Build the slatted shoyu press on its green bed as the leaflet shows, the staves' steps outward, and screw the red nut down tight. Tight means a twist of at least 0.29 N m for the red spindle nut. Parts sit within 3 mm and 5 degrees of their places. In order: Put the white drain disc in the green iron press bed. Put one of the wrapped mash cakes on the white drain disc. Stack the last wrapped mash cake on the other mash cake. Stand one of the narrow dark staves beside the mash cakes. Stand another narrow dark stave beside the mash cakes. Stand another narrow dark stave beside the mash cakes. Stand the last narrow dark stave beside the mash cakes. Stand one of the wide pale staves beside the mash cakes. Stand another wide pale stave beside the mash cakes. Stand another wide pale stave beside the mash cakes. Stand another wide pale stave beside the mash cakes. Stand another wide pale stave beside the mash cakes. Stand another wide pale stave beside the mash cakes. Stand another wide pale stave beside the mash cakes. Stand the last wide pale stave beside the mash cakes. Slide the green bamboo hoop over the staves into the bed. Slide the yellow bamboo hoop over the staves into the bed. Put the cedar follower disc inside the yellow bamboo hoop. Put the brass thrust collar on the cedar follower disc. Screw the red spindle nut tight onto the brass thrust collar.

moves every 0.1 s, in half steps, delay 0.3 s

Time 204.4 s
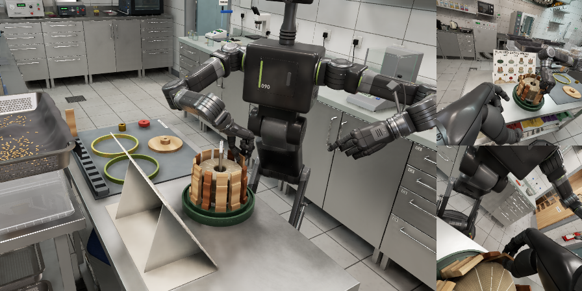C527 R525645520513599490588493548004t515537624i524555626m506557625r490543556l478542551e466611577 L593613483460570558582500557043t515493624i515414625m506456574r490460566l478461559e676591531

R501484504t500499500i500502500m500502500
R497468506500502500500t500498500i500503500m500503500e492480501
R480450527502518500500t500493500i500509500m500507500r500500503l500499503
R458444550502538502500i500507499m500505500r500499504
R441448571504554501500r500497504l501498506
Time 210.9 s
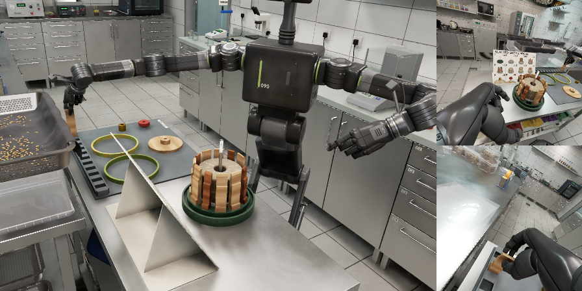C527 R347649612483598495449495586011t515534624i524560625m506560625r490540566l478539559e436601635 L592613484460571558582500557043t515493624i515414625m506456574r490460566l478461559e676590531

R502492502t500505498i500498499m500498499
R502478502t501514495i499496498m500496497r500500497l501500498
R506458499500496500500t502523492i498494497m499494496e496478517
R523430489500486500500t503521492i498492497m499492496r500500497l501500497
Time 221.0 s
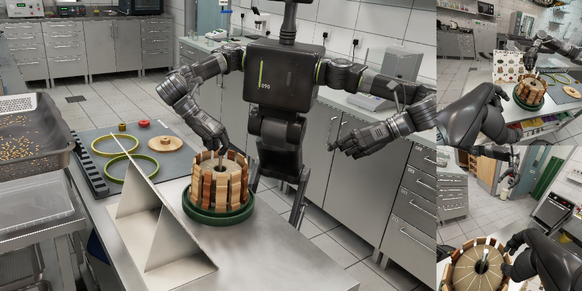C527 R501626495519595524582497443022t515528624i523565625m506566625r490539564l479539558e469596571 L593613483460570558582500557043t515493624i515414625m506456574r490460566l478461559e676590531

R432522517505540493500
R457516512503526495500
R481506507
R492500503500504500500
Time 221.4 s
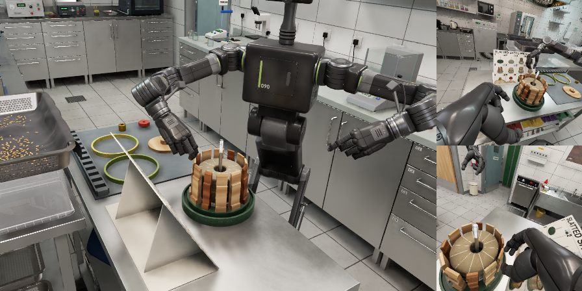C527 R481632499532593518552499415022t515528624i523565625m506566625r490540565l479539559e455602585 L593613483460570558582500557043t515493624i515414625m506456574r490460566l478461559e676591531

hold
hold
hold
hold
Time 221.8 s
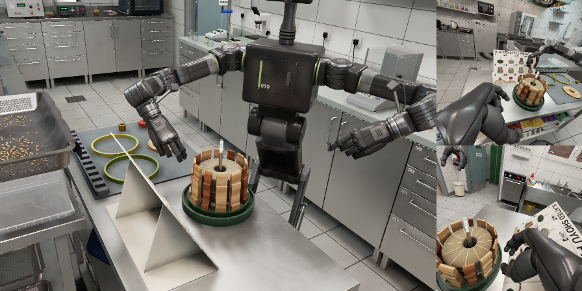C527 R475635500536592516542499409022t515528624i523565625m506566625r490540566l479539560e452604589 L593613483460570558582500557043t515493624i515414625m506456574r490460566l478461559e676591531

hold
R501500504
hold
hold
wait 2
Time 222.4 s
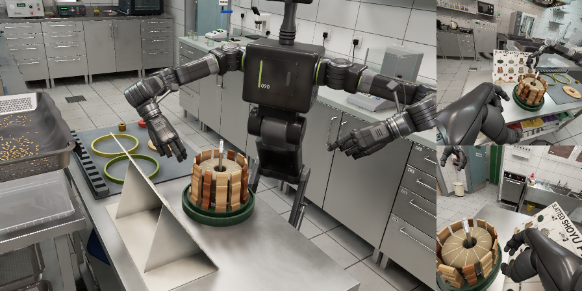C527 R476635500536592516542499409022t515528624i523565625m506566625r490540566l479539560e452604589 L593613483460570558582500557043t515493624i515414625m506456574r490460566l478461559e676591531

Rt500496501i500506502m500496498
Rt500484502i498519503m499484486
Rt500471501i497531501m499477467
Rt500467498i494531497m500483460
Rt500475496i494520495m501495470
Ri495509497m501500485
hold
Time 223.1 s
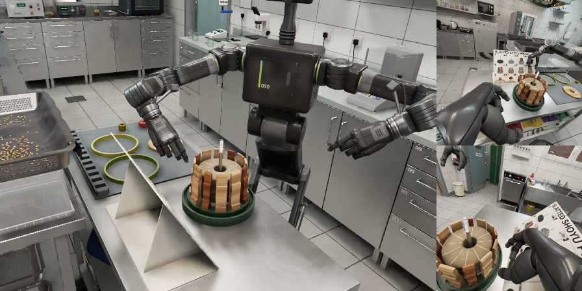C527 R475635500536592516542499409039t515513627i522585629m505548608r490540566l479539560e452604589 L593613483460570558582500557043t515493624i515414625m506456574r490460566l478461559e676591531

Rm500501496
hold
hold
hold
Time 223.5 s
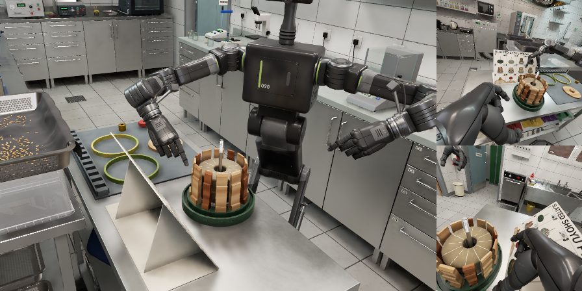C527 R475635500536592516542499409070t515488623i515604624m506542577r490540566l479539560e452604589 L593613483460570558582500557043t515493624i515414625m506456574r490460566l478461559e676591531

hold
B498495496
B492484488
B486470479
B480458470
B476450464
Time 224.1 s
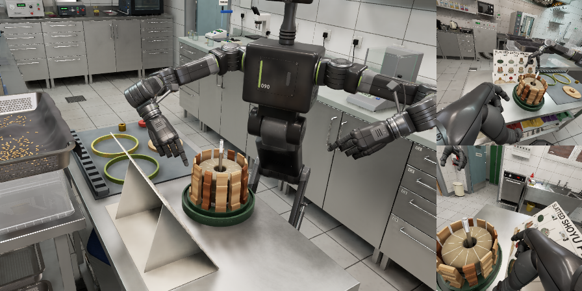C527 R475635500536592516542499409072t515488623i515605624m506544575r490540566l479539560e452604590 L592613483460570559583500556043t515493624i515414625m506456574r490460566l478461559e676591531

B472445460
B472444460
B474447462
B478455467
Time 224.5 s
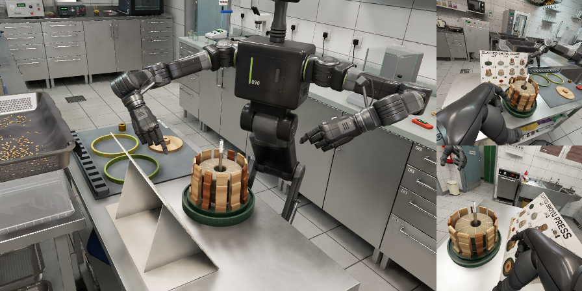C527 R455635522538592513534499406072t515488623i515605624m506544575r490540566l479539560e439604614 L571613496465571561587500550043t515493624i515414625m506456574r490460566l478461559e659590537

B483465474
B489477484
B496491494
hold
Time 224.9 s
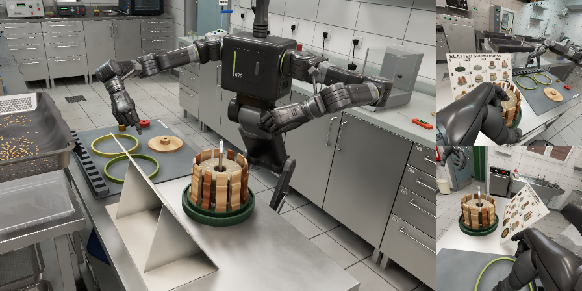C527 R431635555539592508524498403072t515488623i515605624m506544575r490540566l479539560e426604646 L543612517472571565592500540043t515493624i515414625m506456574r490460566l478461559e635591547

hold
hold
hold
hold
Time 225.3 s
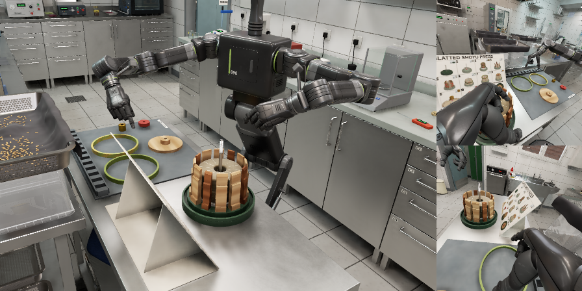C527 R426635563539592507521499402072t515488623i515605624m506544575r490540566l479539560e423604655 L537612522474571566593500537043t515493624i515414625m506456574r490460566l478461559e629591550

hold
hold
hold
R500498502
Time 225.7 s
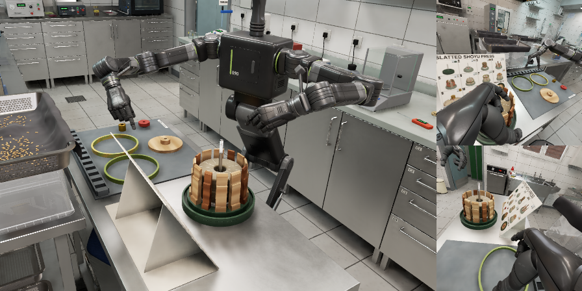C527 R426635563539592507521499402072t515488623i515605624m506544575r490540566l479539560e423604655 L537613521473570566593500538043t515493624i515414625m506456574r490460566l478461559e629591550

hold
hold
hold
hold
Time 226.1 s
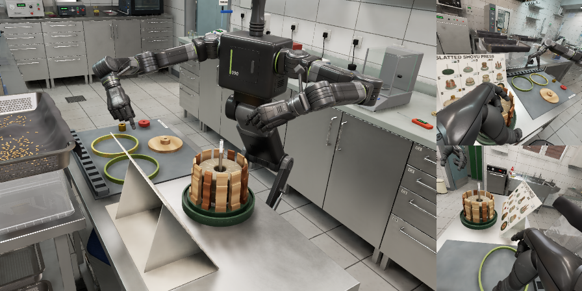C527 R426635562539592508521499402072t515488623i515605624m506544575r490540566l479539560e423604655 L537613521473570566593500538043t515493624i515414625m506456574r490460566l478461559e629591550

R500498502
hold
hold
hold
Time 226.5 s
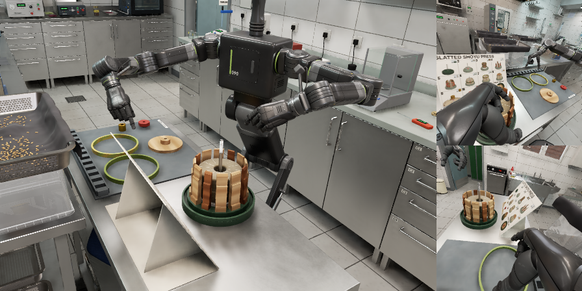C527 R426635563539592507521499402072t515488623i515605624m506544575r490540566l479539560e423604655 L537613521473570566593500538043t515493624i515414625m506456574r490460566l478461559e629591550

hold
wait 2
R488510504500506498500t500509502i500497501 L485496510498494500500t500499500i500501500
R473526506499516496500t501514502i500492502 L468498517496488499500t500494500i500505500m500500499
R447550509501530494500t501516501i500488501 L439504529494476497500t500498500i500502500m500500501
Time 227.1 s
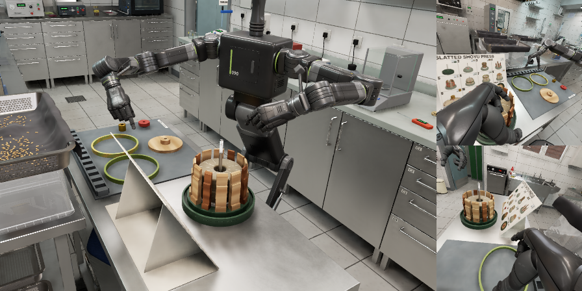C527 R426635563539592507521499402072t515488623i515605624m506544575r490540566l479539560e423604655 L537613521473570566593500538043t515493624i515414625m506456574r490460566l478461559e629591550

R425570510501542492500t500512500i500489500 L414512538493466495500m500500501
R411586512501552490500t500504500 L397526546491458495500
R407592513499554490500t500504500i500493499 L393540547491456495500
R413590512499552492500t500509500i500496501m500500499l500500499 L397554546491458495500
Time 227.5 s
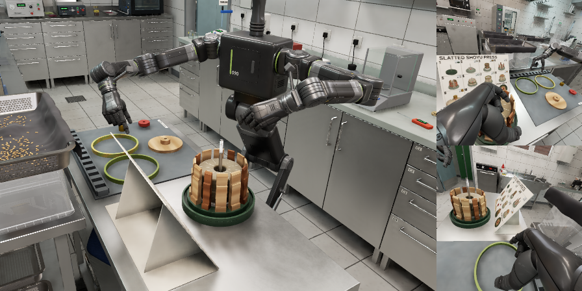C527 R419642563542591502507499400050t516503625i515593627m506544575r490540566l479539560e422606657 L529614524467573560588500548038t515490624i515417625m506456574r490460566l478461559e629590550

R425584510499546492500t500502500i500498500l500499500 L403562544493460495500
R452566507499530496500t500502500i500496500 L409566541493462495500e429508467
R480548503498514498500t500498500i500502500 L409568541493462495500
R496526501t499500500i500499500 L407570541493462495500
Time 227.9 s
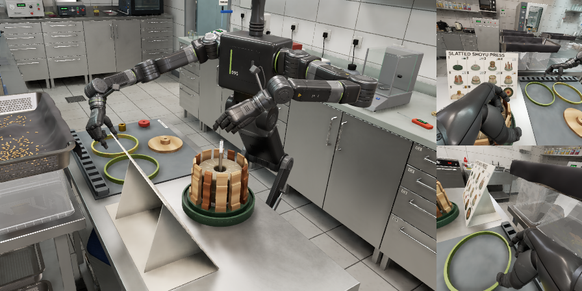C527 R401660564547587486471500404039t515511624i515586626m506544574r490540566l479539559e423614661 L507623532455577545570499571040t515491624i515416625m506456575r490460566l478461559e624591547

Rt500499500m500500501l500501500 L405574541495460493500
Rt500499500 L403574542495460493500
L401574542495460493500e348560499
L401574542495460493500e342556514
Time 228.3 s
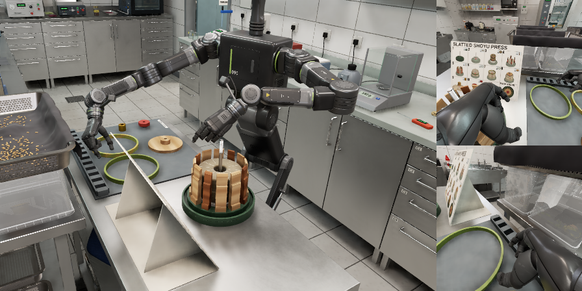C527 R396669564547586481462500407040t515510625i515585626m506544574r490540566l479538560e426618660 L488638539449581530550499587040t515491624i515416625m506456575r490460566l478461559e607595540

L403574540495460491500e343554530
L408574539497462492500e353554547
L420572535497466492500e372548554
R504496499 L447560523497476494500
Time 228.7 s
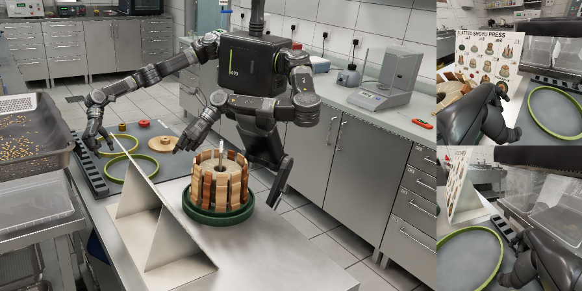C527 R396669564547586481462500407040t515509625i515584626m506544575r490540566l479539560e426619660 L468653546448584514526499597040t515491624i515416625m506456575r490460566l478461559e579607538

L479548511
L500526500
L506510497
hold
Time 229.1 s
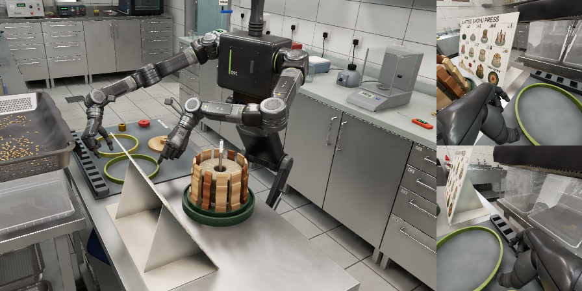C527 R396670564547586481462500407040t515509625i515584626m506544575r490540566l479539560e426619660 L453667551450587503506500600040t515491624i515416625m506456575r490460566l478461559e554616547

hold
R502498502
L502498502
hold
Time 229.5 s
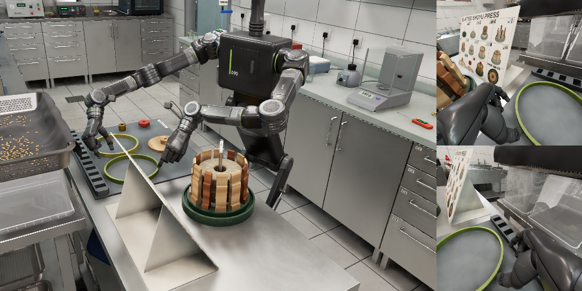C527 R396669564547586481462500407040t515509625i515584626m506544575r490540566l479539560e426619660 L454669551450587503506500600040t515491624i515416625m506456575r490460566l478461559e553618548

hold
hold
R506496499
hold
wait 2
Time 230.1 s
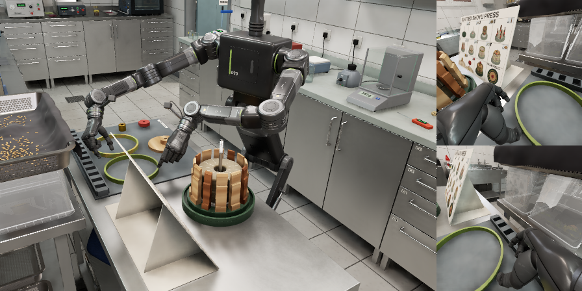C527 R396669564547586481462500407040t515509625i515584626m506544575r490540566l479539560e426619660 L454669551450587503506500600040t515491624i515416625m506456575r490460566l478461559e553618548

R504508499 L502510500
R508522499 L500524502
R512540498 L498540502
R514546498 L494546503e488520516
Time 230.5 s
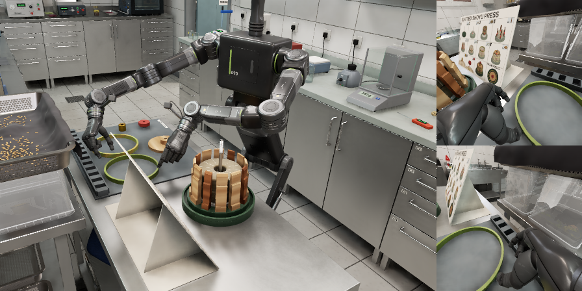C527 R397669564547586481462500407040t515509625i515584626m506544575r490540566l479539560e426619660 L454669551450587503506500600040t515491624i515416625m506456575r490460566l478461559e553618548

R518536498 L488536504e484514514
R522518497e502506502 L484518504e480508513
R522504497 L485504506e482504513
R520498497 L487498506e483500510
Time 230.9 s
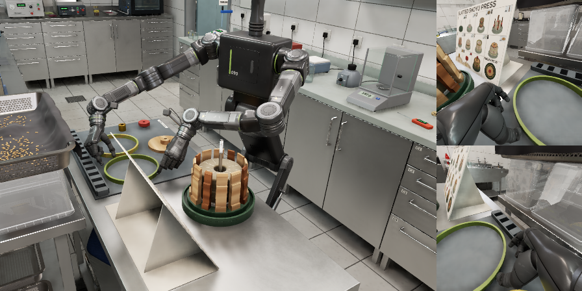C527 R398678564547586481462500407040t515509625i515584626m506544575r490540566l479539560e428622658 L452677551450587503506500600040t515491624i515416625m506456575r490460566l478461559e552622551

L491498505t502499501
R516498496t502503500i501496500m500500499 L492498503500500502500t503499501
Rt502508500i502490500m500500497r500500498l500500498 Lt504499501i502503501
Rt503512500i503485500r500500497l501500497 Lt503496500i502505500m500500499
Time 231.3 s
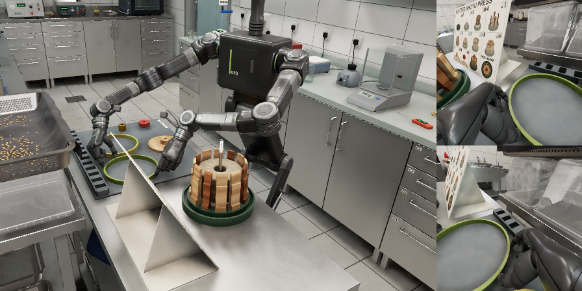C527 R401679563546587480462500408041t513509624i513587625m506544575r490540566l479539560e428623660 L450679552451587502505500600042t512492624i513414625m506456575r490460566l478461559e549623553

Rm500500497r500500497 Lt503491500i502510500m500500497r500500498l501500498
Ri503486500m500500497r500500497l501501497 Lt504487499i503514500r500500497
Rt503504500i503490500m500500497r500500497 Lm500500497r500500497l501499497
Rt503508499i503487499m500500497r500500497l500500498 Li503514500m500500497r500500497
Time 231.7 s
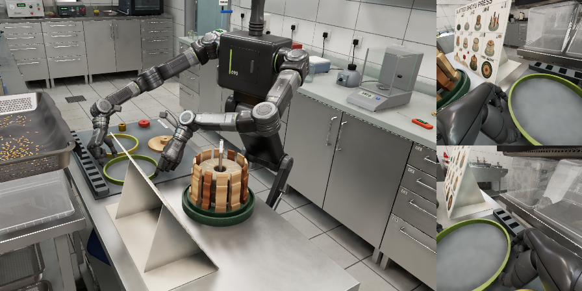C527 R401679563546587480461500408037t512513624i512585625m506544572r490540563l479539558e427623660 L449679552450587502505500600042t512491624i513413625m506456574r490460566l478461559e549623553

Rt503508499i503486499m500500497r500500497l500500498 L495496507t504489500m500500497r500500497l501500498
Rt504509499i503485499m500500497l500500498 Li503514500m500500497r500500497l500500498
R516498496t504509499i503485499m500500497r500501497l500501498 L497496506
R516488496t504507499m500500497l500501498 L497486505t505490499i503514499m500500497r500499497l500500498
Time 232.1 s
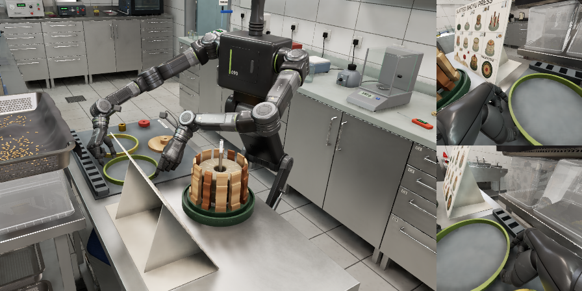C527 R400679563546587480461500408030t512518624i513582625m506544568r490540560l479540555e427623660 L450679551451587502505500600037t511488624i513416625m506456570r490460562l479460556e549623553

R516472496t504503500i503490500m500501498 L495470505
R521444493t503500500i502493500r499502500 L498440502t506490499i503513499m500500497r500499498l500499498
R532414485t503498501i502495500m500500501r499501501l500500501 L510412497t506490499i503513499m500500497r500499498e511458474
R553396477500498498500t503497501i502496500m500499503r500500502l500499502 L528394486e529446462
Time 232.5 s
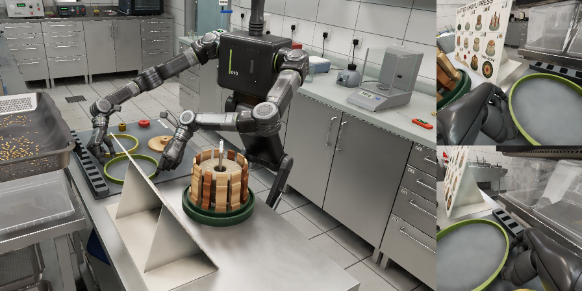C527 R400678563546587480461500408024t512522623i513578625m506544564r490541557l478541552e427623660 L450678551451587502504500600033t510485624i513418625m506456567r490459559l479460554e549623553

R574398466t503497501i502497500m500499504r500499503l501499503 L550396471500504502500t505491500i503513499m500499498r499499499l500499499e552444454
R591406457500498498500t503497500m500500504r500499504l501499503 L566404463502506502500r499499499
R594408453500498498500i502497500m500500504l501499503 L571406458t505496500i502509499m500499500
R596410452500500498500t503498500m500500503r500500503 L571406458t505498500i502506500m500500502r500500501
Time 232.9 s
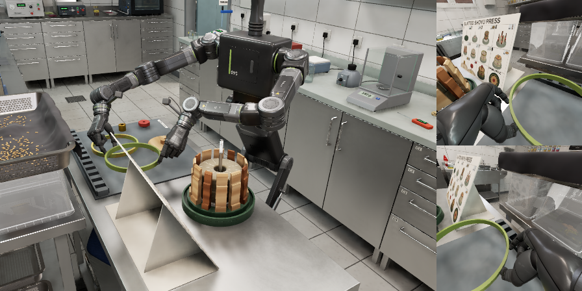C527 R404662561545587480460499408026t512521624i513578625m506544566r490542558l478541553e423617664 L455662549451587502504501600028t510481623i513421625m506456563r490458557l478459552e552616548

R594408453m500500503l500500502e500458468 L571406458500506502500m500501503r500500502l501501502e579448471
R595410455t503498501i502497500r500500502 L571406460t505499500i502505500m500501504r500501503l501501503e586444476
R595408455500498498500 L571408460500506502500t505502501i502503500m500501504r500501504l501501503
R598412452500500498500i502496500m500500501 L575412457m500500504l500501503
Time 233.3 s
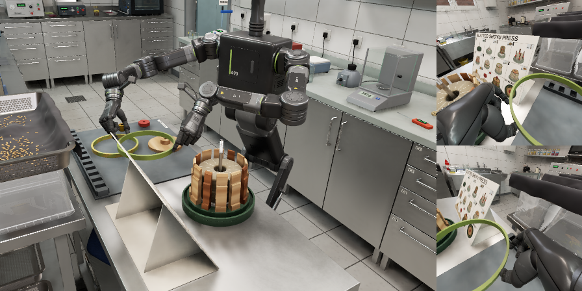C527 R420644553545587479458500409029t512519624i513580625m506544570r490541563l479539557e421610663 L470645540451587503506500600026t510480624i513422625m506455564r490458557l478459551e568606540

R602418450500500498500t503503500i502492500 L579418455500506502500i502502500m500500503r500501503
R608430449500500498500t503505499i502490499m500500498r500500498l500500498 L584428452m500500503r500500503l500501502
R612440446t504506499i503490499m500500497r500500497 L590438447500506502500t504502500l501500502e605468514
R617450443500500498500t504505500m500500497l501500498 L594452447500506502500m500500502r500500502
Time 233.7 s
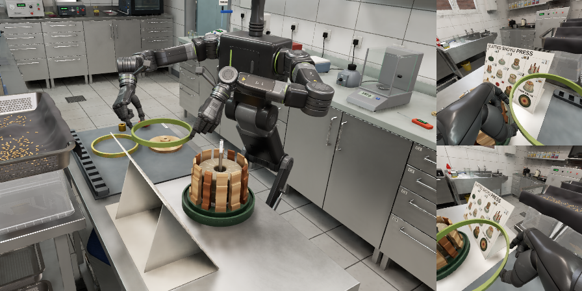C527 R436627544545587479457500410030t512517624i513581625m506544572r490541564l479540558e422602656 L486628531451587504508500600027t511481624i513422625m506456569r490459561l478460555e586597537

R619462443t503504500m500500497r500500497l501501498 L597462444500506502500i502502500
R623478443498500498500t503502500i502492500r500501498e550478422 L599480444500506500500m500500501l500500501
R621490441498502498500t503501500i502494500 L599490444500508502500m500500501
R614512446t503500500i502495500m500500501r500500501l500500501 L592510449
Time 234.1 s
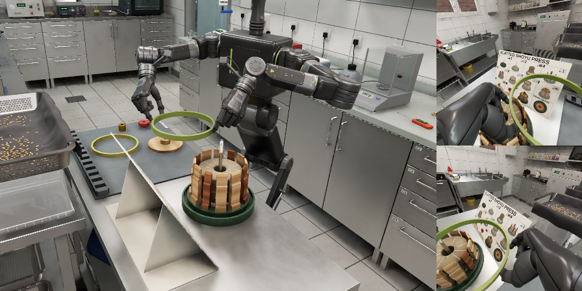C527 R456616534544587478455500411028t512519624i513580625m506544569r490541561l479540556e428595644 L505617519451587505510500599028t511482624i513421625m506457572r490459564l479460558e607590540

R603536454498500498500t503500500m500500502 L579534455500506502500r500500501
R580564465t503499500i502496500r500499502l500499502 L558564468
R555582476m500500502r500499502l500499502 L532584483t504500501
R533582489m500500502r500500502e522540487 L512582496i502504501m500500499r500500499e516506510
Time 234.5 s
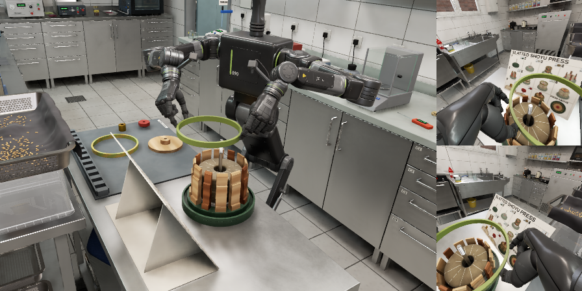C527 R477617523544587477453500412029t512518624i513580625m506544568r490541560l479540555e438592630 L526617507450587507513500599029t511482624i513420625m506457573r490459564l479461558e627590548

R520566497 L497564505l500500499
R514538502t503501500i502494500 L491538509i502504500
Rt503502500m500500499r500500499 L491518511t504501500i502503500
R514500502i502493500l501500499
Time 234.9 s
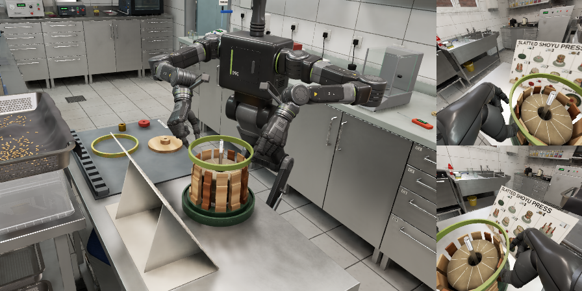C527 R485633519544587477453500412029t512518624i513580625m506544571r490541563l478539557e444600625 L534633502451587507514499599028t511482624i513420625m506457572r490459565l479461558e634592553

Lm500500501
Ri502494500m500500499r500500499 Ll501500501
Rt503501500 Lr500500501
Ri502495500
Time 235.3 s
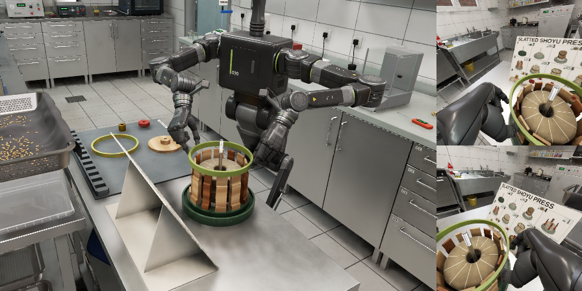C527 R485637519544587477453500412029t512518624i513580625m506544570r490541562l479539556e445602625 L534637503451587507514500599028t511482624i513421625m506457572r490459564l478461558e634592554

R512496502t503500501m500500501r500500501
R513502508498498498500l500500501 L490502514498504502500
R514512512 L491510519
R514532510i502496500m500500501 L491532519498502502500
R513548504t503499500r500500501 L490548514
R512548502m500500501l500500501 L489548510
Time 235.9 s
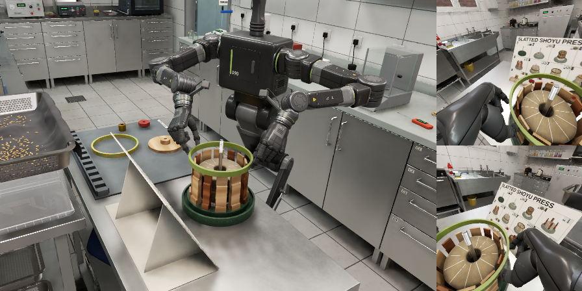C527 R485637519544587476452500412029t512518624i513580625m506544570r490541562l479539557e444602626 L534638503451587507514500599028t511482624i513421625m506457573r490459565l479461559e635592554

R512536500m500500501 L491536509m500500501
R512528500m500500501r500500501 L491530509
R512534502t503500500 L489534510
R512548502t503501500i502495500e512522498 L489548510
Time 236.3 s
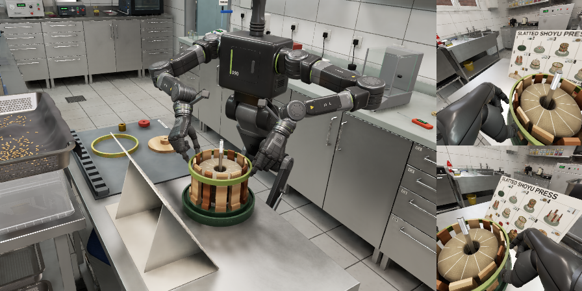C527 R485646520544587476452500412029t512518624i513580625m506544571r490541563l479539557e444607627 L534647504451587506514501599028t511482624i513421625m506457573r490459565l479461559e634594554

R512560500m500500499r500500499l500500499 L489560510
R512562500t503501500i502494500 L491564509
R512556500 L491556509
R512538500m500500499r500500499 L491538509
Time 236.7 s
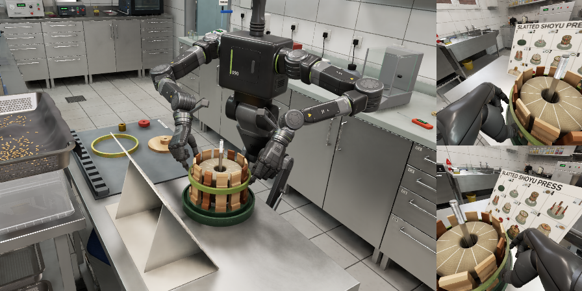C527 R485655520544587476452500412029t512518624i513580625m506543572r490541564l479539558e445611628 L534655504451587506514501599028t511482624i513421625m506457573r490459565l479461559e633596553

R512522502i502495500 L489520510
L489506510
R512500502
R512500500
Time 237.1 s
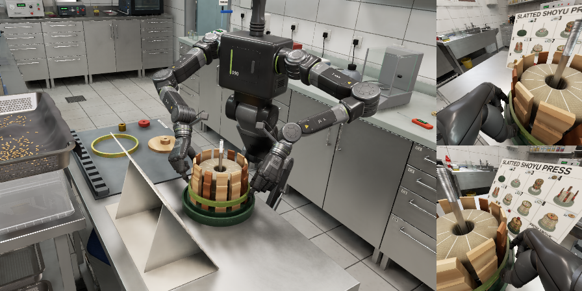C527 R485666520544587476453500412029t512518624i513580625m506544571r490541563l478539557e448617628 L534666504451587506514501599028t511482624i513421625m506457573r490459565l479461559e632600552

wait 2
R499500504t503500500i502496500m500500501 L503498504t504502501i502502500
R482500515t503496500i502500500m500500502r500500502l501500501 L516492498t504506501i502498500r500500501l500500501
R455498537500502500500t502491500i501505500m500500503l500500502e462498533 L524462495500502500500t503509500i501494500m500500501
R430496560500506502500t500490500i500508500m500500503l500500502e441496557 L525424494t501508500i500493500
